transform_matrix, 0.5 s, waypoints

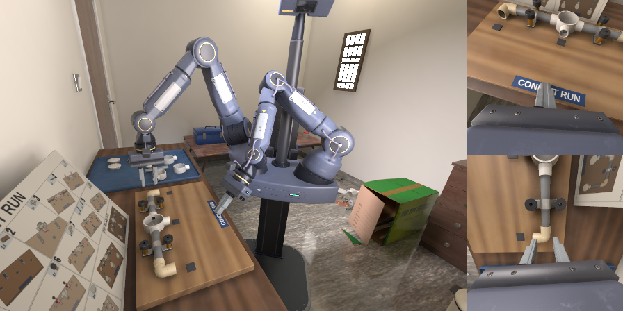R 327 -478 92, 1 0 -100, 65 -76 1, 32. L 351 -201 35, 50 -46 -73, -67 -74 1, 0. Base. Camera 938 -38 478, -91 -19 -36, -22 98 4
right matrix: 0.757 0.653 0.012 0.327 0.653 -0.757 -0.003 -0.478 0.007 0.010 -1.000 0.092; gripper: 0.032
left matrix: 0.547 -0.672 0.499 0.351 -0.488 -0.740 -0.463 -0.201 0.681 0.010 -0.733 0.035; gripper: 0.000
base: 0.000 0.000 0.000

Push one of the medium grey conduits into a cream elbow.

right matrix: 0.231 0.973 0.005 0.232 0.973 -0.231 -0.002 -0.529 -0.001 0.005 -1.000 0.100
left matrix: 0.567 -0.672 0.477 0.346 -0.515 -0.740 -0.432 -0.195 0.643 -0.001 -0.766 0.018
